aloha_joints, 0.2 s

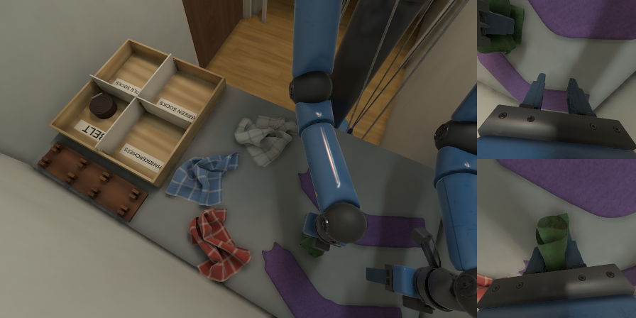R joints -26 26 73 0 -99 24, 544 6 42, 0 0 -100, -3 100 0, 28. L joints -2 27 83 11 -108 15, 592 161 106, 2 -18 -98, -16 97 -18, 40. Torso joints 656. Base. Camera 660 -139 731, -33 -17 -93, -36 93 -4
[-0.029, 0.465, 1.452, 0.186, -1.882, 0.255, 0.43, -0.447, 0.458, 1.274, 0.001, -1.728, 0.418, 0.30, 0.656, 0.000, 0.000, 0.000]

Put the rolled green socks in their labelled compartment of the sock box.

[-0.029, 0.465, 1.452, 0.186, -1.882, 0.255, 0.43, -0.439, 0.459, 1.350, 0.001, -1.807, 0.411, 0.28, 0.656, 0.000, 0.000, 0.000]
